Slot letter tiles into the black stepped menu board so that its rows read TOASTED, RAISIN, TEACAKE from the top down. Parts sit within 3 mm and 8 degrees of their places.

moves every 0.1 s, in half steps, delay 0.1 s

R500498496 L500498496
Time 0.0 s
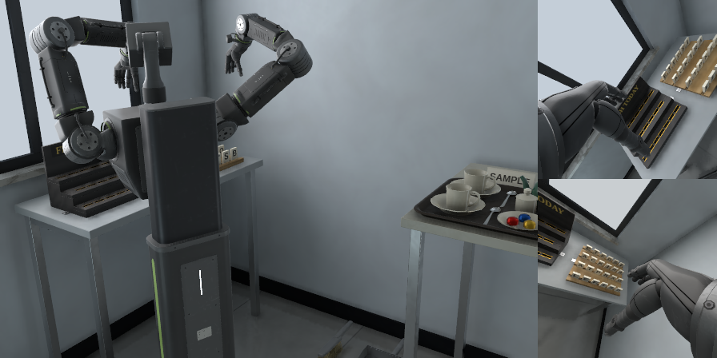C519 R466576777500600500445500583081t513490603i518589604m503590605r489590602l476588586e519556699 L381580734500600500555500417081t513510603i518411604m503410605r489410602l476412586e350531651

hold
Li501500500r500509501l500502501
Lm501500500r500536496l502520506
Li502500500m502500500r502554473l505545497
Lr502544457l506552473
Lr502520462l504533460
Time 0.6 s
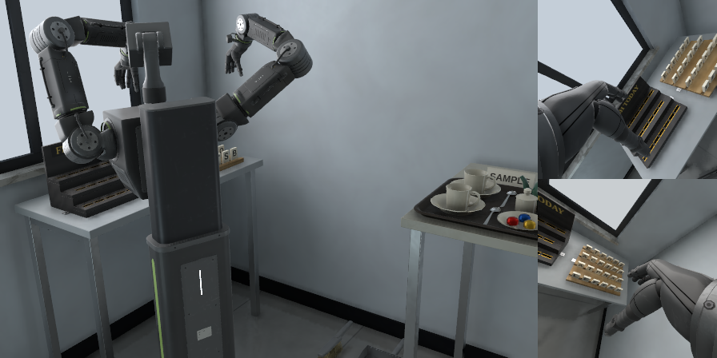C519 R466576777500600500445500583081t513490603i518589604m503590605r489590602l476588586e519556699 L381580734500600500555500417081t513510603i519411604m504410605r489447597l478434591e350531651

hold
Ll500500488
Lr500500498l501500497
Lr500500498l500500498 B499497496
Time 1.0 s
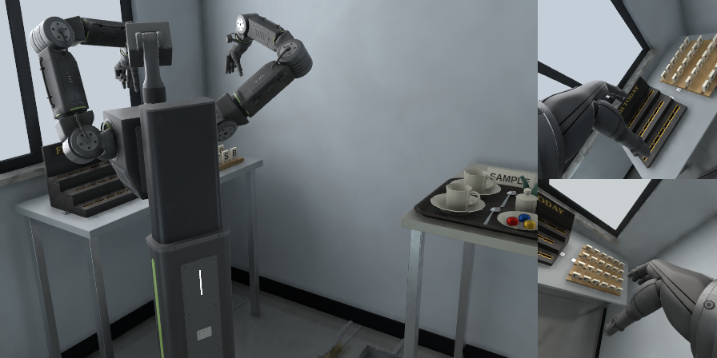C519 R466576777500600500445500583081t513490603i518589604m503590605r489590602l476588586e519556699 L381580734500600500555500417081t513511603i520411604m505410605r491467559l482468552e350531651

B497490485
Lr500500498 B493480470
B489471456
B486463445
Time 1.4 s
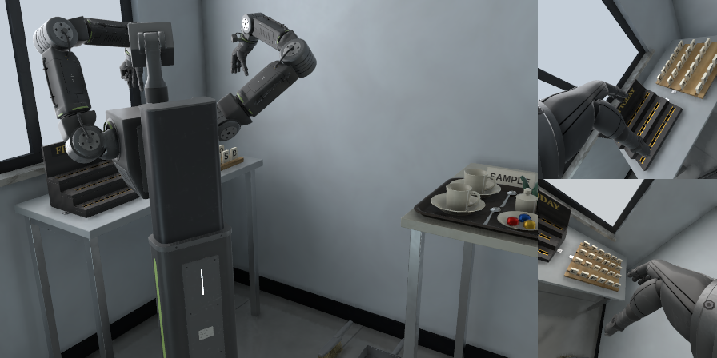C519 R475575775501600500449501586081t513490603i518589604m503590605r489590602l476588586e526556696 L388580737501600500551500414081t513511603i520411604m505410605r491467557l482468551e355531656

B484457436
B483454430
B482453428
B482454430
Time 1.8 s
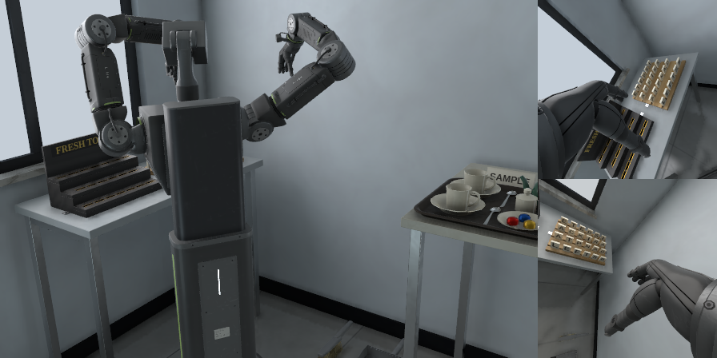C519 R514576769500600500463500593081t513490603i518589604m503590605r489590602l476588586e553556679 L422580745500600500537500407081t513511603i520411604m505410605r492467556l482468550e378531672

B483457435
B486462442
B489468452
B492477465
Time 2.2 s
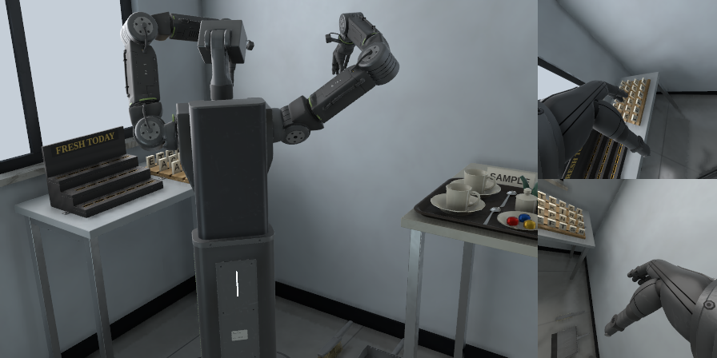C519 R564576749499600500485500599081t513490603i518589604m503590605r489590602l476588586e578556657 L469580746500600500515500401081t513511603i520411604m505410605r492467556l482468550e405531684

B495487480
L490500500 B499495492
B503498492
B506498483
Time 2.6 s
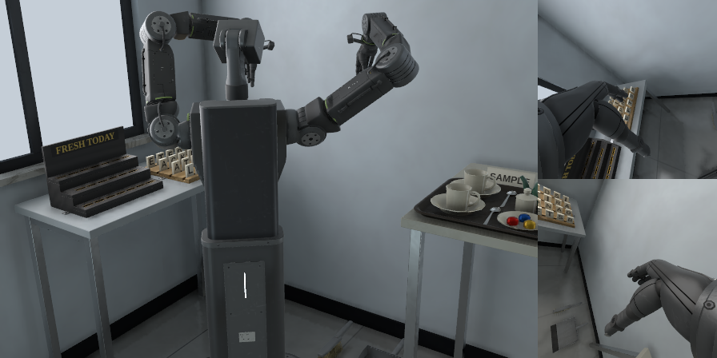C519 R578576740500600500492500600081t513490603i518589604m503590605r489590602l476588586e586555647 L483580744500600500508500400081t513511603i520411604m505410605r492467556l482468550e414531687

B510495471
B513492461
B516489452
B518488444
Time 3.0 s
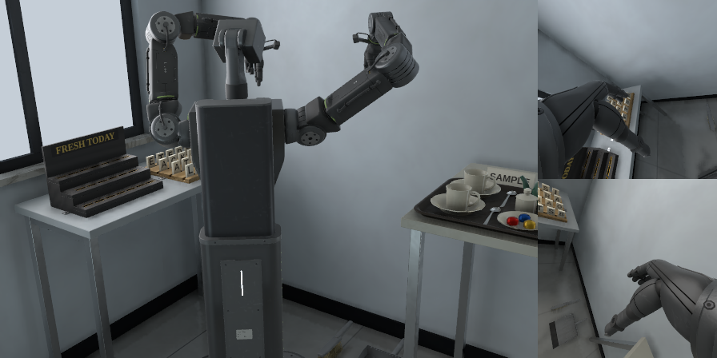C519 R586576736500600500500500600081t513490603i518589604m503590605r489590602l476588586e588556643 L492580748500600500500500400081t513511603i520411604m505410605r492467556l482468550e421532696

B520486436
B522485430
B524484426
B525484423
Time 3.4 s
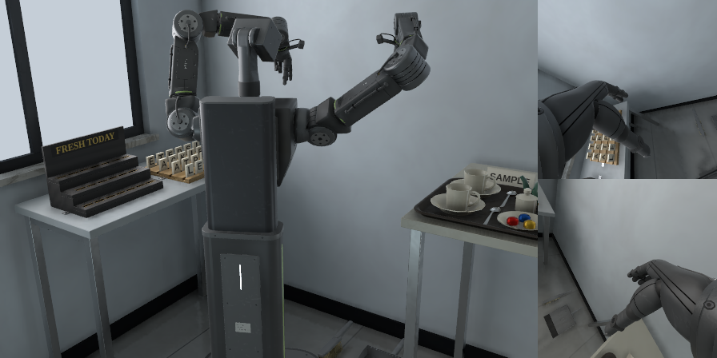C519 R608576722500600500519500598081t513490603i518589604m503590605r489590602l476588586e591556630 L517580752500600500481500402081t513511603i520411604m505410605r492467556l482468550e438532715

B525483422
B524483422
B524483424
B523484426
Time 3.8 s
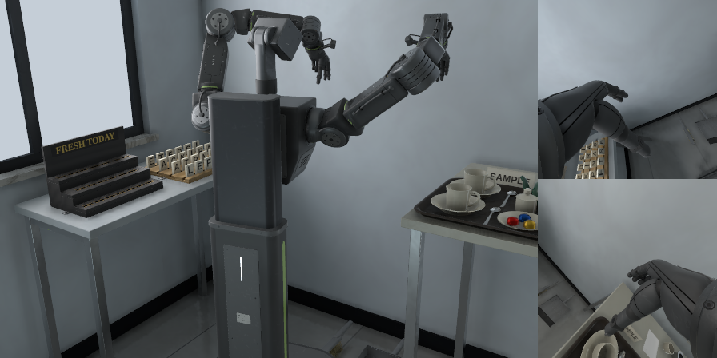C519 R628576703500600500539500592081t513490603i518589604m503590605r489590602l476588586e592556614 L545580751500600500461500408081t513511603i520411604m505410605r492467556l482468550e463531732

B522486431
B520487437
B518488445
B515490453
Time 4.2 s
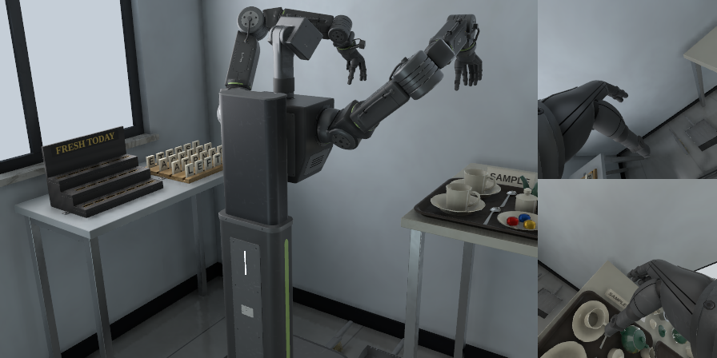C519 R645576675499600500560500580081t513490603i518589604m503590605r489590602l476588586e589556600 L576580741500600500440500420081t513511603i520411604m505410605r492467556l482468550e488531743

B512493462
B509495472
B506496482
hold
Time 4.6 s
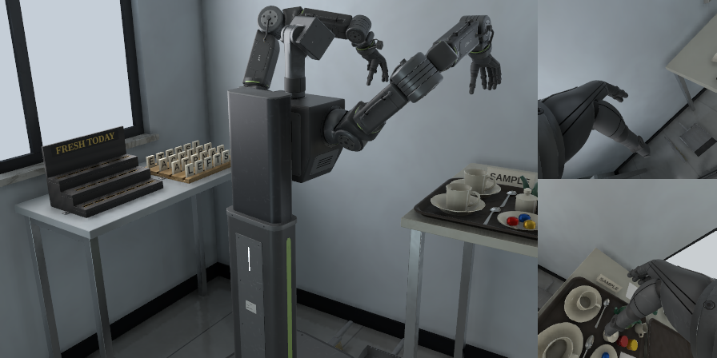C519 R651576660499600500569500572081t513490603i518589604m503590605r489590602l476588586e586556592 L591580734500600500431500428081t513511603i520411604m505410605r492467556l482468550e503531746

hold
hold
hold
hold
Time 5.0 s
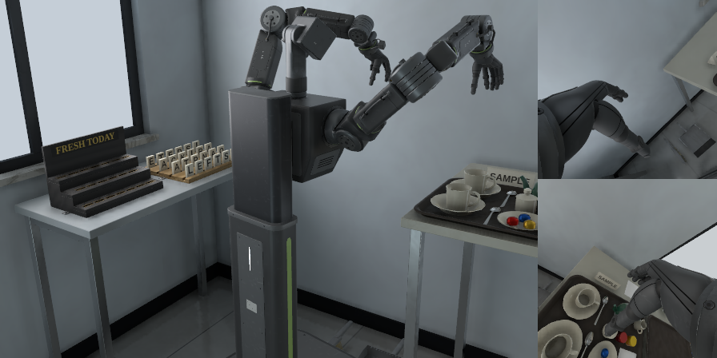C519 R651576658500600500570500571081t513490603i518589604m503590605r489590602l476588586e586556591 L592580733500600500430500429081t513511603i520411604m505410605r492467556l482468550e505531746

hold
hold
L498502498498502498500
L500506498494504498500e507510520
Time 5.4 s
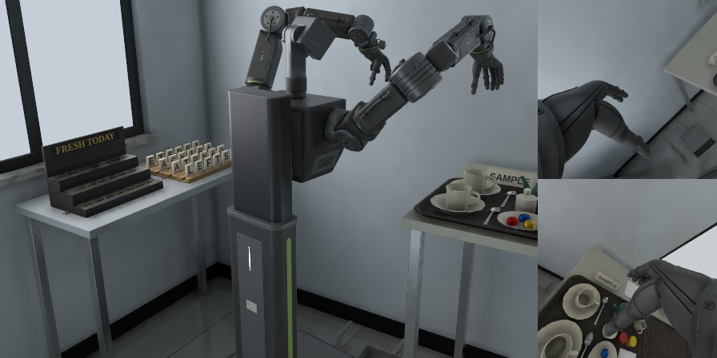C519 R652576658500600500570500571081t513490603i518589604m503590605r489590602l476588586e587556591 L592580733500600500430500429081t513511603i520411604m505410605r492467556l482468550e505532746

L506510496488506496500e513520538
L510516498482508495500e518530557
L514520498476510493500e520542573
L516522499470510489500e523558587
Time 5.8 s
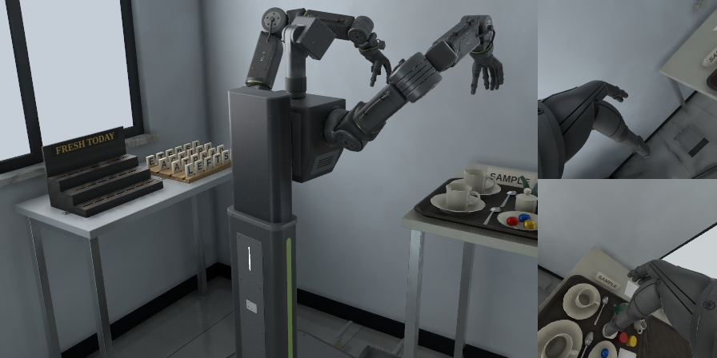C519 R651576658500600500570500571081t513490603i518589604m503590605r489590602l476588586e586556591 L593582732501600495428497431081t513511603i520411604m505410605r492467556l482468550e506534751

L518522503464510487500e523574601
L520522513457508483500e520594611
L521520527451504480500e516612618
L521520543447498474500e506632618
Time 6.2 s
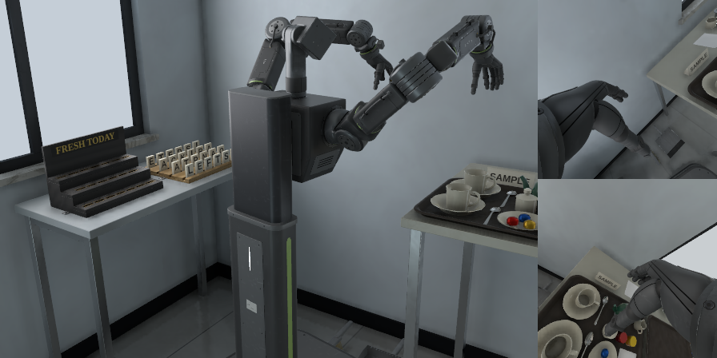C519 R651576658500600500570500571081t513490603i518589604m503590605r489590602l476588586e586556591 L597585732506597477424490436081t513511603i520411604m505410605r492467556l482468550e510544766

L520520565445490472500e494648614
L515526590443480470500e482664607
L508532616443472470500e465676595
L497544642445462470500e449684580
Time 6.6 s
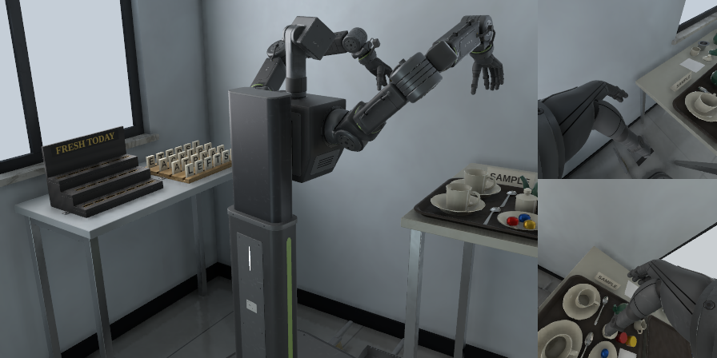C519 R651576659500600500570500571081t513490603i518589604m503590605r489590602l476588586e586556591 L601588740521584450424482438081t513511603i520411604m505410605r492467556l482468550e510566785

L483560665449452472500e428686562
Re502500502 L468576681453444474500e411680543
L448592692461438479500e399670523
L427604697467434483500e386652506
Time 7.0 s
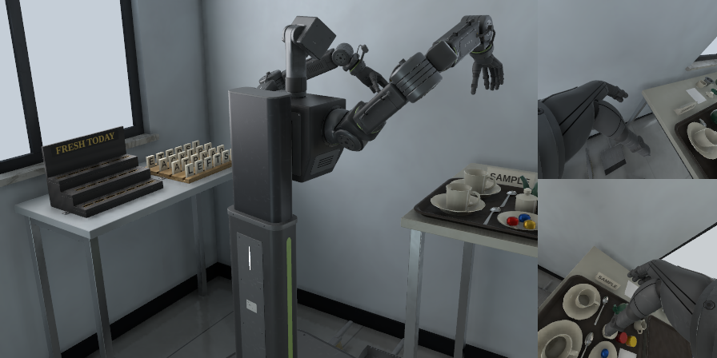C519 R651576659500600500570500571081t513490603i518589604m503590605r489590602l476588586e586556591 L602594760542565436433475430081t513511603i520411604m505410605r492467556l482468550e500595796

L406614693476430489500e378632490
L388618684484430495500e373608478
L374614670492432500500e377586470
L367606653498438506500e385562466
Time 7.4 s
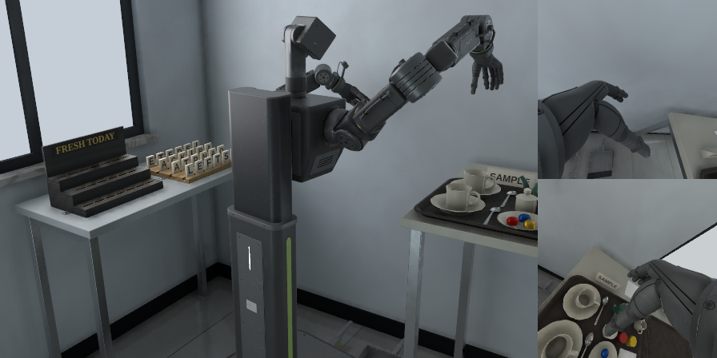C519 R651576659500600500570500571081t513490603i518589604m503590605r489590602l476588586e586556591 L592610791569548446459466416081t513511603i520411604m505410605r492467556l482468550e481617796

L366594633502442510500e391544464
L370580610506450512500e403526463
L379566592510456512500e413516465
L392552574510464512500e427504470
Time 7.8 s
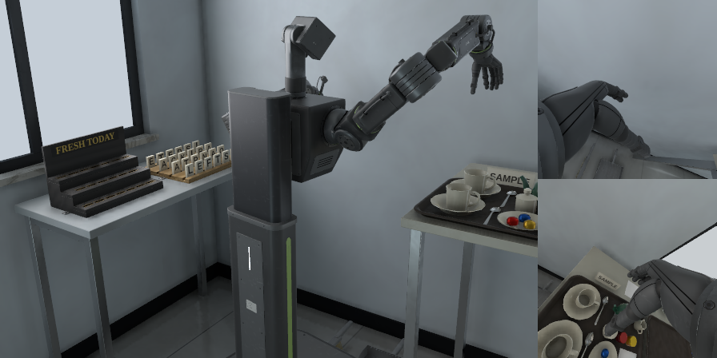C519 R651576659500600500570500571081t513490603i518589604m503590605r489590602l476588586e587556591 L569628819583550474493464407081t513511603i520411604m505410605r492467556l482468550e463626791

L408538557510470512500e441498476
L427526542510476510500e455494481
L447518528508482508500e472494487
L465510517506490506500e482496491
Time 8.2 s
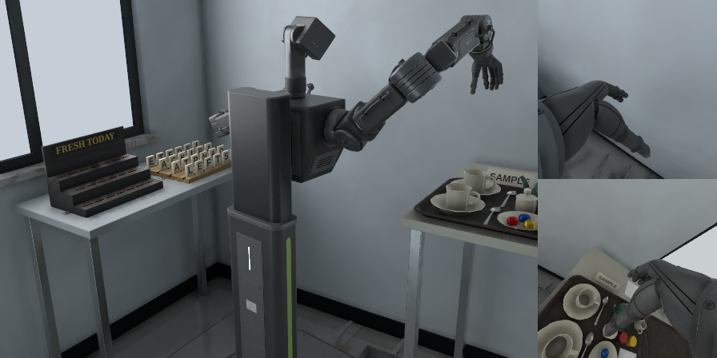C519 R651576659500600500570500571081t513490603i518589604m503590605r489590602l476588586e587556591 L554635830583556492512469406081t513511603i520411604m505410605r492467556l482468550e452626786

Le492498496
L490502502502498502500
L496500500
hold
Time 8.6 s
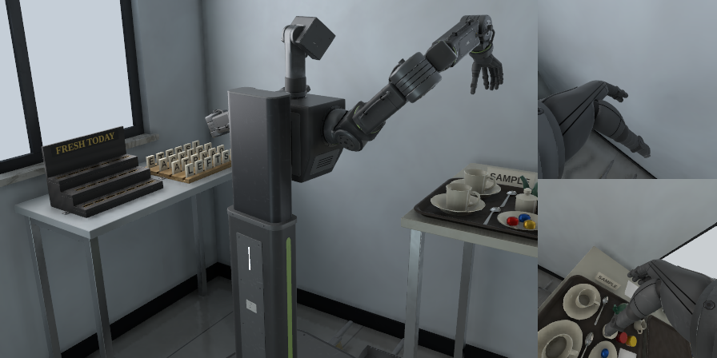C519 R651576659500600500570500571081t513490603i518589604m503590605r489590602l476588586e587556591 L549637833582558497517472405081t513511603i520411604m505410605r492467556l482468550e449625785

hold
hold
hold
hold
L498498496
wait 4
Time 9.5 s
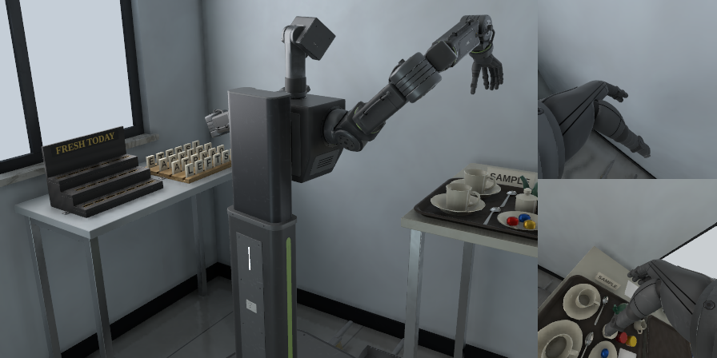C519 R651576659500600500570500571081t513490603i518589604m503590605r489590602l476588586e587556591 L549637832581558498517472405081t513511603i520411604m505410605r492467556l482468550e449625785

L496498502
L483502519506496504500e498504496
L458508547514488512500e494510492
L421518583525478521500e485522482
L374528616535468533500e477526475
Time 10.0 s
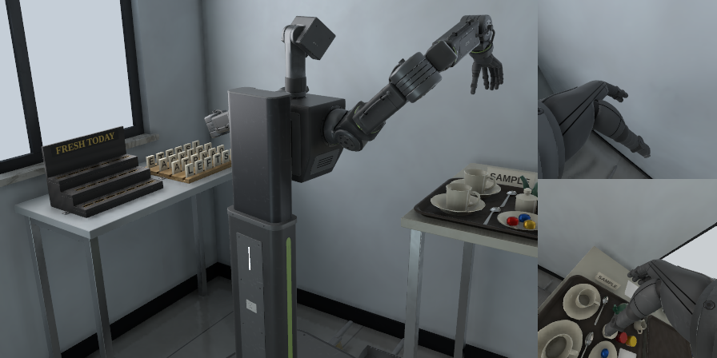C519 R651576659500600500570500571081t513490603i518589604m503590605r489590602l476588586e587556591 L546637837580561503521477405081t513511603i520411604m505410605r492467556l482468550e449626784

L322536638544458547500e467530465
L265540648546448562500e459532457
L210540640545442579500e450528450
L168534617539436593500e446526444
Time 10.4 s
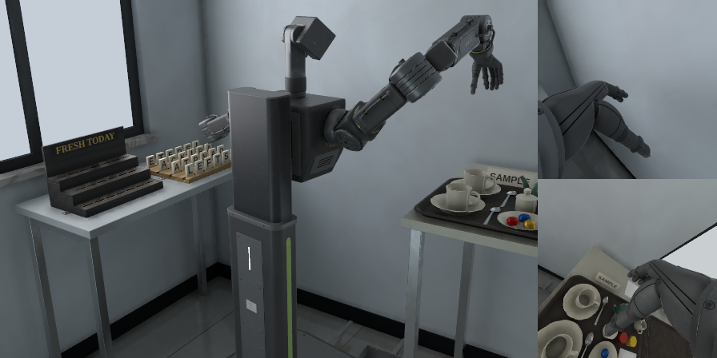C519 R651576659500600500570500571081t513490603i518589604m503590605r489590602l476588586e587556591 L523642856563572529540501408081t513511603i520411604m505410605r492467556l482468550e444630780

L145520582531432603500e444518440
L143500542522432605500e444508442
L168482507513436602500
L213468484507444590500
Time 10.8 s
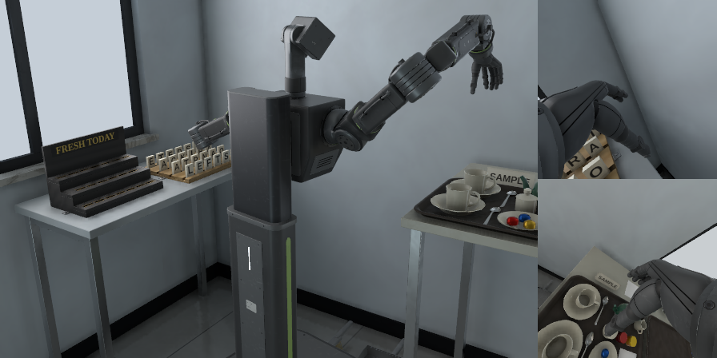C519 R651576659500600500570500571081t513490603i518589604m503590605r489590602l476588586e587556591 L461647874500582557556547432081t513511603i520411604m505410605r492467556l482468550e435633771

L277462473502454572500
L349468473500468550500
L415480481499480530500
L460490489
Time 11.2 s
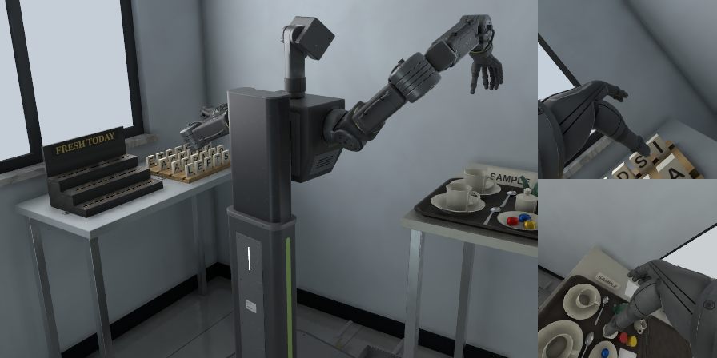C519 R651576659500600500570500571081t513490603i518589604m503590605r489590602l476588586e587556591 L426642871458574554549568445081t513511603i520411604m505410605r492467556l482468550e429632764

hold
hold
hold
hold
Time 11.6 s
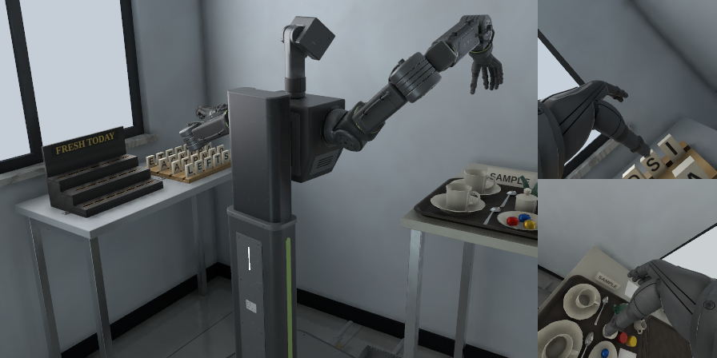C519 R651576659500600500570500571081t513490603i518589604m503590605r489590602l476588586e587556591 L423641870454572552548570446081t513511603i520411604m505410605r492467556l482468550e428632763

L498498490500498498500t500495501i500508501m500505500
L495502480498496496500t500490501i500513501m500511500e494502488
L491506458496494494500t500489501i500514501m500512500
L484512439494492492500t500487500i500511500m500512500
L477518415492490492500t500488500i500511500m500512500
